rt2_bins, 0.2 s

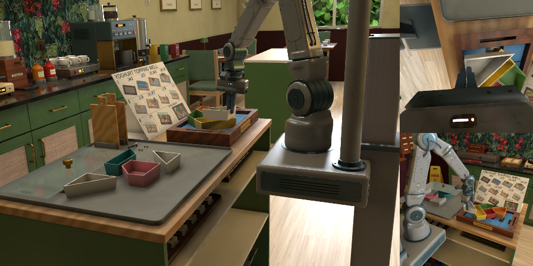R 380 -176 124, 10 0 -100, 100 2 10, 3. Base. Camera -136 1302 493, 38 -88 -28, -92 -39 -4

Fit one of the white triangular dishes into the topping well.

0 128 129 119 124 127 128 255 128 128 128
